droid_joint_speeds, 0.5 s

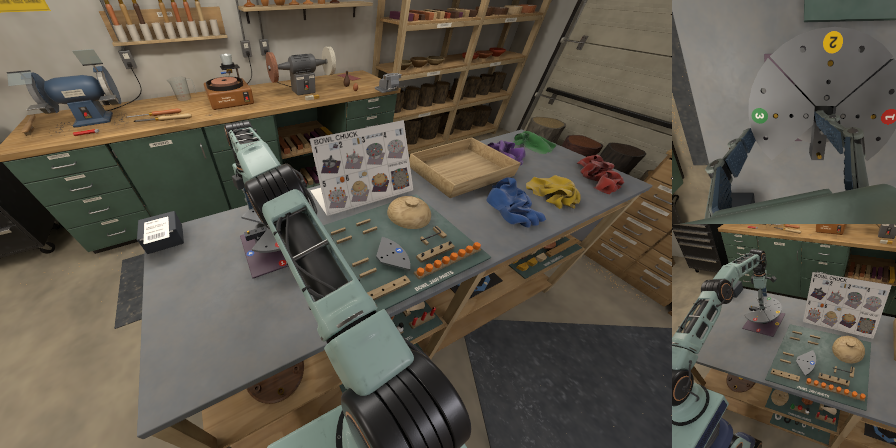R joints -6 72 -12 29 12 79 74, 733 36 118, 1 1 -100, -96 -26 -1, 103. Torso joints 455. Base. Camera -5 99 716, 66 -31 -68, -43 -90 0

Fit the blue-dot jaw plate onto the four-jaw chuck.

[0.00, -0.04, 0.00, 0.00, 0.00, 0.04, -0.01, 0.23, 0.000, 0.000, 0.000, 0.000]
